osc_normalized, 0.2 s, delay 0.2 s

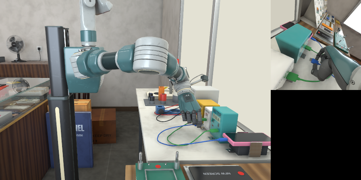R 516 -252 42, 21 -1 -98, -4 -100 0, 5, tips 18 32 107, 19 60 109, 7 45 63, -10 43 56, -22 42 51. Base. Camera 233 -969 358, 5 97 -22, 100 -5 1

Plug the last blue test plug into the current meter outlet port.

[0.024, 0.000, -0.006, 0.000, 0.000, 0.000, 1.00, 0.000, -0.024, 0.012, -0.004, 0.018, 0.013, 0.000, 0.000, 0.000, 0.000, 0.000, 0.000, 0.000, 0.000, 0.000, 0.000, 0.000, 0.000]
